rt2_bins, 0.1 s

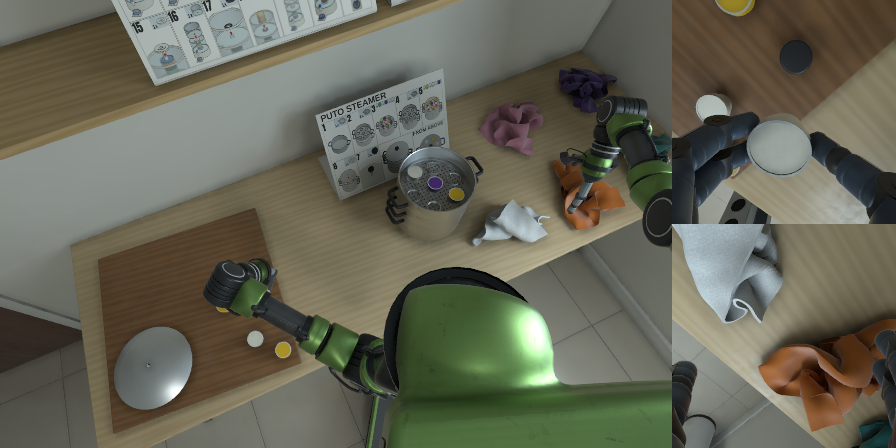R 695 -172 181, 7 0 -100, 100 0 7, 126, tips 0 -75 146, 12 74 147, -12 74 147. L 233 599 137, -9 4 -100, 94 -32 -10, 33, tips 0 24 144, 12 -26 146, -12 -26 146. Base. Camera 13 306 1131, 41 13 -90, 21 -98 -5

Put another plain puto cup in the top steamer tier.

0 128 128 128 128 128 128 0 128 128 128 128 128 128 128 128 128 140 114 132 127 129 120 217 128 128 128 128 128 128 128 128 128 128 128 128
